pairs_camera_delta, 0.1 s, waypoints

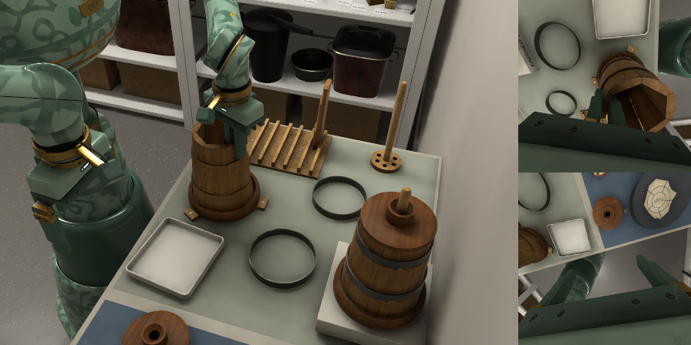R -248 63 724, 0 72 69, -38 64 -67, 110. L -43 -45 970, 3 74 67, -73 -44 53, 11. Base. Camera 796, 0 -72 -69

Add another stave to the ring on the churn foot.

R: position x=+0 y=+0 z=+0 rotation rx=+0.0 ry=+0.3 rz=-0.2 | L: position x=+0 y=+3 z=+2 rotation rx=-0.1 ry=+0.4 rz=+0.4 grip=-11 | base forward=+0 left=+0 turn_left=+0.0
